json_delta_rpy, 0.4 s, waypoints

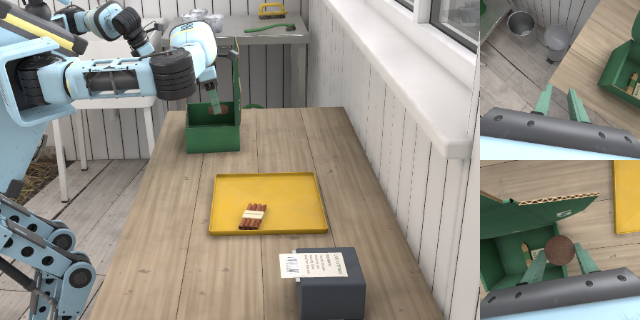R 535 -256 142, 19 -10 -98, -43 -90 1, 54. L 537 155 144, 45 -8 -89, -18 -98 -1, 30. Base. Camera -194 -1694 669, 45 80 -40, 87 -50 -3

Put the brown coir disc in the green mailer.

{"right": {"position": {"x": 47.9, "y": 51.4, "z": -43.9}, "rotation": {"roll": 0.2, "pitch": -0.3, "yaw": 0.1}, "grip": 0.46}, "left": {"position": {"x": -0.2, "y": 0.1, "z": -0.6}}, "base": {"forward": 0.0, "left": 0.1, "turn_left": 0.0}}
